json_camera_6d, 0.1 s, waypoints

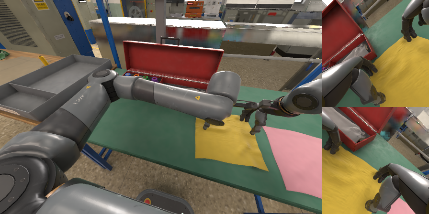R 372 76 454, -6 83 56, 23 -54 81, 63, tips 17 7 123, 27 87 125, 6 86 125, -13 41 67. L 192 58 473, -5 83 56, -21 54 -82, 62, tips 17 -7 124, 27 -86 125, 6 -86 124, -13 -40 67. Base. Head 14 46. Camera 418, 0 -70 -72
{"right": {"position": [0.372, 0.076, 0.454], "rotation": [-0.972, -0.175, 0.158, 0.229, -0.535, 0.813], "gripper": 0.063, "thumb": [0.017, 0.007, 0.123], "index": [0.027, 0.087, 0.125], "middle": [0.006, 0.086, 0.125], "ring": [-0.013, 0.041, 0.067]}, "left": {"position": [0.192, 0.058, 0.473], "rotation": [0.976, 0.158, -0.152, -0.214, 0.536, -0.817], "gripper": 0.062, "thumb": [0.017, -0.007, 0.124], "index": [0.027, -0.086, 0.125], "middle": [0.006, -0.086, 0.124], "ring": [-0.013, -0.040, 0.067]}, "base": [0.000, 0.000, 0.000], "head": [0.249, 0.798]}

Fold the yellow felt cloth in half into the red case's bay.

{"right": {"position": [0.369, 0.090, 0.446], "rotation": [-0.978, -0.162, 0.134, 0.206, -0.610, 0.765], "gripper": 0.064, "thumb": [0.017, 0.007, 0.123], "index": [0.028, 0.087, 0.125], "middle": [0.006, 0.086, 0.125], "ring": [-0.013, 0.041, 0.067]}, "left": {"position": [0.189, 0.071, 0.466], "rotation": [0.982, 0.138, -0.126, -0.185, 0.612, -0.769], "gripper": 0.062, "thumb": [0.017, -0.008, 0.123], "index": [0.027, -0.086, 0.125], "middle": [0.006, -0.087, 0.125], "ring": [-0.013, -0.041, 0.066]}, "base": [0.000, 0.000, 0.000], "head": [0.256, 0.794]}
